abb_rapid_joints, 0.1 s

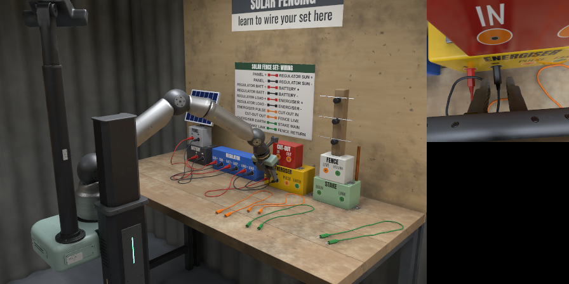R joints 100 52 -15 72 37 33 -43, -169 -716 65, -1 -49 -87, -100 1 0, 25. Torso joints 485. Base. Camera -1193 587 630, 71 -66 -24, -68 -73 -1
MoveAbsJ [100.3,51.8,-14.9,72.3,37.1,33.1,-43.3], vmax, fine, tool0;
g_MoveTo 24.5;
Set_torso [485.2];
Set_base [0.0,0.0,0.0];

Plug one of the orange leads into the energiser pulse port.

MoveAbsJ [94.3,46.1,-21.3,82.6,37.4,28.0,-32.8], vmax, fine, tool0;
